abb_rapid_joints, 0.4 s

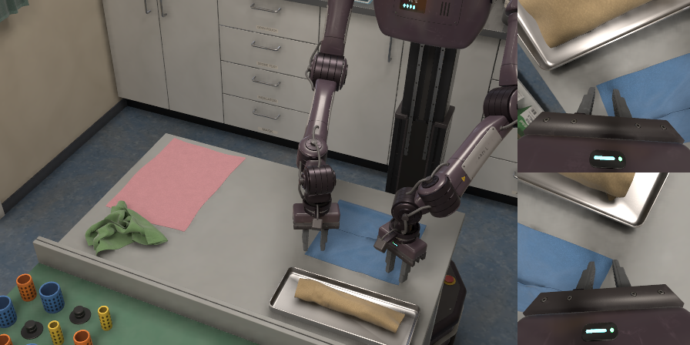R joints 22 0 -15 58 -20 -76 8, 542 -120 873, 3 0 -100, 43 -90 1, 32. L joints 40 6 -42 41 -56 -54 57, 545 94 870, 3 0 -100, -45 -89 -1, 32. Torso joints 944. Base. Camera 1700 271 2069, -71 -33 -62, -41 91 -1
T_ROB_R: MoveAbsJ [21.9,-0.2,-14.7,57.7,-20.3,-76.5,8.0], vmax, fine, tool0;
T_ROB_R: g_MoveTo 32.0;
T_ROB_L: MoveAbsJ [40.3,6.4,-42.5,40.9,-56.3,-54.1,56.9], vmax, fine, tool0;
T_ROB_L: g_MoveTo 32.0;
Set_torso [943.9];
Set_base [0.0,0.0,0.0];

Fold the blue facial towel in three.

T_ROB_R: MoveAbsJ [21.5,1.0,-14.7,58.7,-27.5,-76.6,1.2], vmax, fine, tool0;
T_ROB_R: g_MoveTo 44.0;
T_ROB_L: MoveAbsJ [41.3,7.4,-46.3,42.0,-59.2,-51.7,48.5], vmax, fine, tool0;
T_ROB_L: g_MoveTo 44.0;
